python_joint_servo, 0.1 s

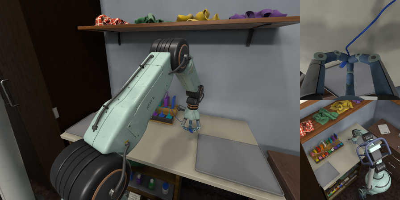R joints 14 45 81 1 48 37, 571 -151 60, 2 -1 -100, 62 -79 2, 2, tips 0 -13 132, 2 2 131, -9 6 132. Torso joints 309. Base. Camera -150 -185 551, 85 35 -40, 38 -93 0
arm.servo_j([0.251, 0.785, 1.409, 0.019, 0.838, 0.646])
arm.gripper.move(0.002)
arm.move_thumb(0.000, -0.013, 0.132)
arm.move_index(0.002, 0.002, 0.131)
arm.move_middle(-0.009, 0.006, 0.132)
torso.move(0.309)
base.move(0.000, 0.000, 0.000)

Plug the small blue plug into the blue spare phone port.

arm.servo_j([0.245, 0.698, 1.509, 0.001, 0.737, 0.717])
arm.gripper.move(0.000)
arm.move_thumb(0.000, -0.006, 0.128)
arm.move_index(-0.004, -0.002, 0.126)
arm.move_middle(-0.002, 0.001, 0.126)
